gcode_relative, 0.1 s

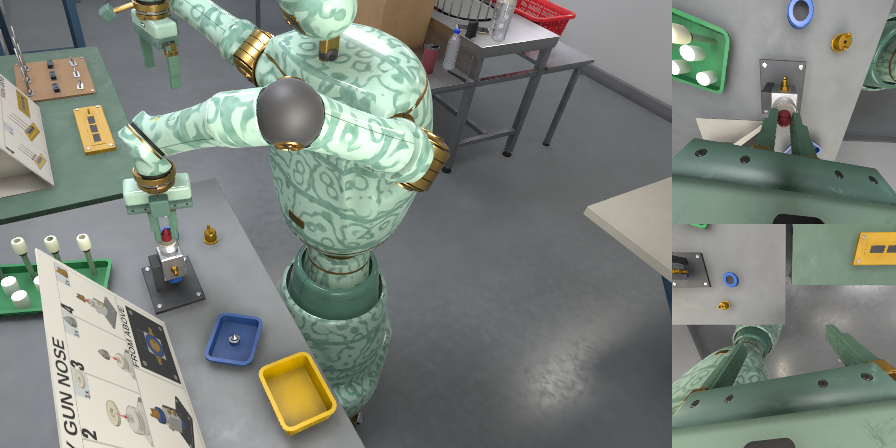R 298 -311 314, 0 1 -100, 0 -100 -1, 110. L 462 -15 148, 0 0 -100, -92 39 0, 19. Base. Camera 719 691 821, -53 -53 -66, -75 65 9

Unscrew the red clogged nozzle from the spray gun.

T2 G91 G1 X0.2 Y-0.3 Z1.2 A0.0 B0.0 C0.0 S0.0
